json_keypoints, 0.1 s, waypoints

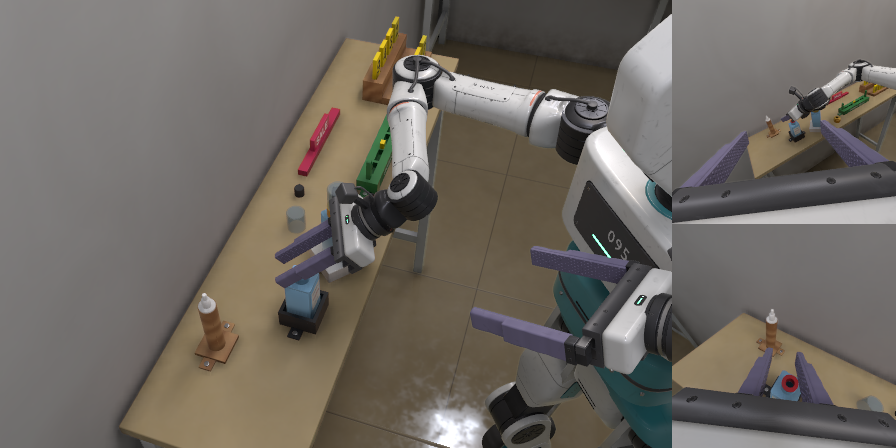R 576 -242 164, 77 -18 -61, -23 -97 0, 41. L 356 64 411, 52 -76 -39, -85 -52 -11, 128. Camera 701 483 1088, -19 -64 -75, -95 30 -1
{"right": {"points": [483.2, -219.9, 237.0, 582.7, -212.5, 163.8, 568.7, -271.5, 163.8]}, "left": {"points": [293.6, 155.5, 457.6, 293.0, 25.7, 402.6, 418.5, 102.4, 419.3]}}

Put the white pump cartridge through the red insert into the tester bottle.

{"right": {"points": [566.6, -171.4, 248.8, 664.0, -191.3, 175.1, 634.3, -244.2, 175.2]}, "left": {"points": [293.0, 154.5, 457.3, 293.6, 24.7, 402.3, 418.4, 102.5, 419.0]}}
